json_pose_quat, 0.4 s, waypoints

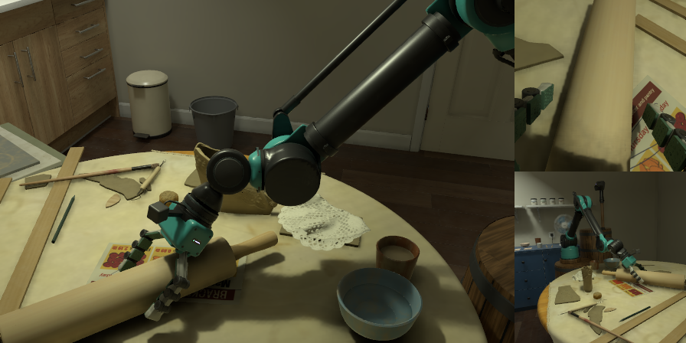R 512 768 781, -3 71 -71, 100 3 0, 116. Camera -123 908 1366, 75 -44 -49, -50 -87 1
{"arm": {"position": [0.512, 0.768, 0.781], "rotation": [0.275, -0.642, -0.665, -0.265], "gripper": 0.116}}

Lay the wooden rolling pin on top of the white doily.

{"arm": {"position": [0.513, 0.768, 0.781], "gripper": 0.060}}
